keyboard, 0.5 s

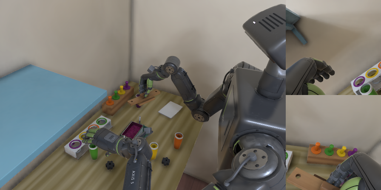R 34 624 902, -21 96 -17, -61 1 79, 11, tips 15 32 125, 21 58 126, 5 58 125, -13 59 121, -28 54 110. L -137 645 574, -45 85 29, 72 53 -45, 82, tips 15 2 125, 21 -95 126, 4 -96 126, -13 -96 122, -27 -94 107. Base. Camera 817, 3 58 82, 100 -5 0

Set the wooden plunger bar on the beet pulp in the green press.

R> a32 f28 s107 q19 x11
